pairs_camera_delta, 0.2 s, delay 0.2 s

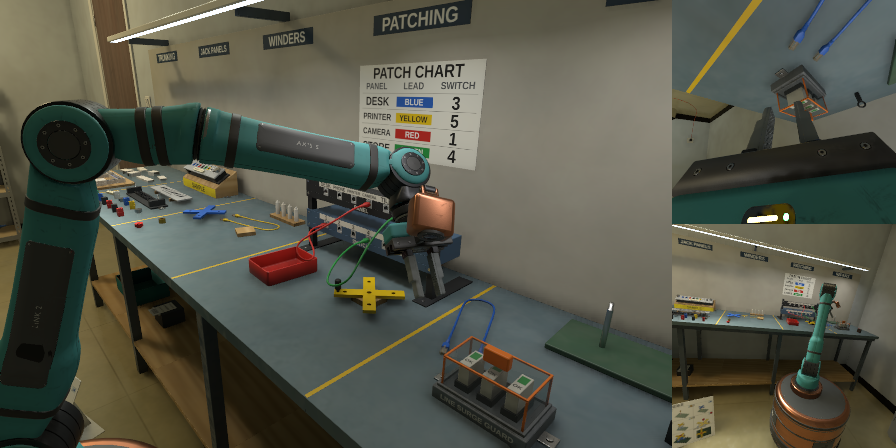R 161 115 718, 16 93 -32, 97 -9 22, 29. Base. Camera 1284, 0 -95 -31

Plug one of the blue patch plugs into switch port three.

position x=+58 y=+13 z=+8 rotation rx=+2.2 ry=+20.1 rz=+6.9 | base forward=+0 left=+0 turn_left=+0.0
